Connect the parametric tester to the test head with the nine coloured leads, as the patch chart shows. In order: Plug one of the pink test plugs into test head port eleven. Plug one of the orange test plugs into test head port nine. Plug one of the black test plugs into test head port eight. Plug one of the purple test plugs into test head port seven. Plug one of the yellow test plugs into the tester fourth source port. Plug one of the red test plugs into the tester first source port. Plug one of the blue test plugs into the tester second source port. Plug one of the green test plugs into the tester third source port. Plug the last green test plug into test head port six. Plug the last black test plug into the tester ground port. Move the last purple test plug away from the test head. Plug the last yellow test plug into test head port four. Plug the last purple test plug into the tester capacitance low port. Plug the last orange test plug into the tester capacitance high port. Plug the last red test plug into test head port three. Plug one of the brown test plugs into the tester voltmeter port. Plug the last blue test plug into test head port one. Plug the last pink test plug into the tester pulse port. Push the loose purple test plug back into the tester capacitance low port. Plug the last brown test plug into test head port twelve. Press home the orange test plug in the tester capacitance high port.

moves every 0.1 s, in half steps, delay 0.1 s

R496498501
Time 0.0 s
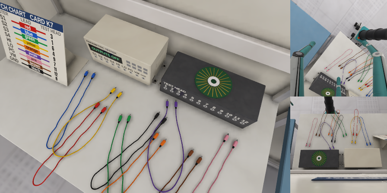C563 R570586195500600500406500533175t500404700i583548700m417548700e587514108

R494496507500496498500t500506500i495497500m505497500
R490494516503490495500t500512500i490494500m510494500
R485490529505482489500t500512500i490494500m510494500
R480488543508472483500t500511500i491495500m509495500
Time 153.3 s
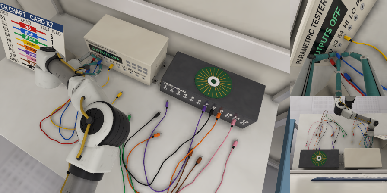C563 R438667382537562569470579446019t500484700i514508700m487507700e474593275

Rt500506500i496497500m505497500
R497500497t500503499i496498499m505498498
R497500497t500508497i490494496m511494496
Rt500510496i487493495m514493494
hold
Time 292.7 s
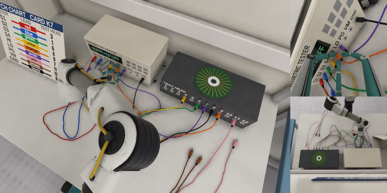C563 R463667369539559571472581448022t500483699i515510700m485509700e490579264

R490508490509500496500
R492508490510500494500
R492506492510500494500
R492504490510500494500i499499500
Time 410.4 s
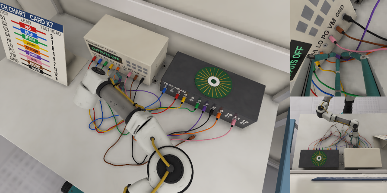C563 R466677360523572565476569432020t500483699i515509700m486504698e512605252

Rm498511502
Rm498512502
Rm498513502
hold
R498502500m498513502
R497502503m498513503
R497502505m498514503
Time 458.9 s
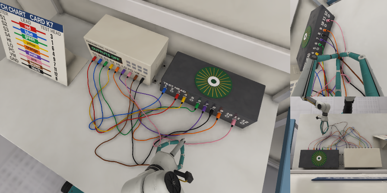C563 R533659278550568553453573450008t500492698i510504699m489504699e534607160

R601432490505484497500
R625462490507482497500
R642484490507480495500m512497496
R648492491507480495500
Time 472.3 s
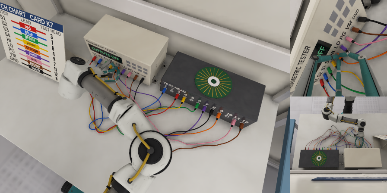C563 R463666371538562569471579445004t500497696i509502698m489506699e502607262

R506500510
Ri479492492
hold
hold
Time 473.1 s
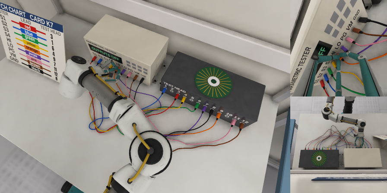C563 R463666371538562569471579445004t500498696i510502698m488506699e502607262

R491484488t500498500i501502500m499501499
R488470481t500499500i499501500m501500500
R486458472t500494501i504503500m497503500
R487454468t500490502i504504500
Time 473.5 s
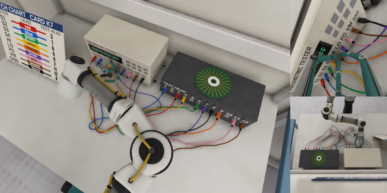C563 R463665370538562569471579445008t500496696i511503698m486507699e502606262

R490456465t500489503i504504501m498501500e511474488
R493462468t500492502i502503501e511476488
R495472476e509480490
Rt500498501i500501500
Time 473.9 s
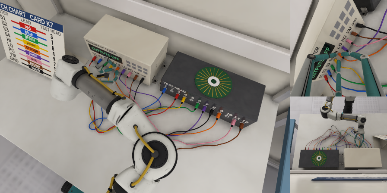C563 R462658365538561569471579446021t500484699i515508699m484509699e504602260

hold
hold
hold
R486492480t500497500i503502500m498501500
R477486458t500491500i507505500m493504500
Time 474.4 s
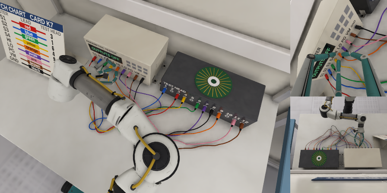C563 R461656363538562569471579446023t500482700i515508699m484509699e504600259

R470474427500500502500t500489500i510506500m490506500
R473464403
R489452387497500503500i504502500
R509446381495502503500
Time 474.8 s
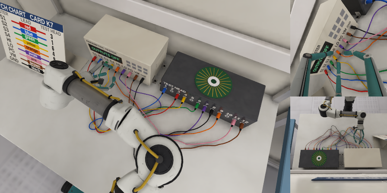C563 R458653354537562569471579446044t500472700i524514699m475514699e506598257

R530440380493502503500e557460429
R541436382491502504500
R546436388491502504500
R545440393491502504500
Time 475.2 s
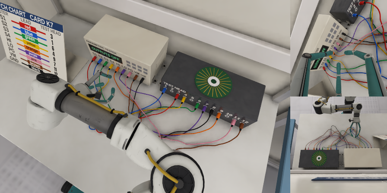C563 R461644335536564568469577444046t500471700i525515699m474515699e515592247

R537450412
R526462432493500503500
R515476460496500501500
hold
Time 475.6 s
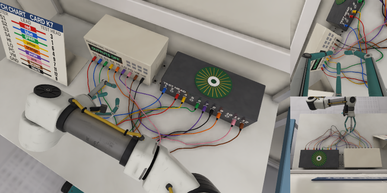C563 R468636319535567565467574441046t500471700i525515699m474515699e522588235

R499494494
hold
hold
hold
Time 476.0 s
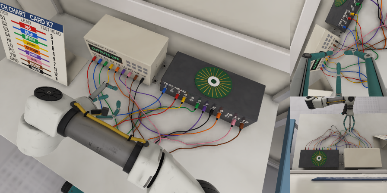C563 R469635317535568564467573440046t500471700i525515699m474515699e523588232

hold
hold
hold
hold
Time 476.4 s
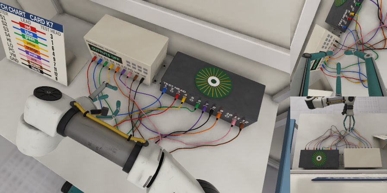C563 R469635317535568564467573440046t500471700i525515699m474515699e523588233

hold
hold
hold
hold
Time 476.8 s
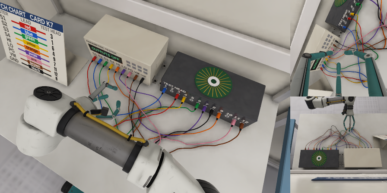C563 R469635317535568564467573440046t500471700i525515699m474515699e523588233

done
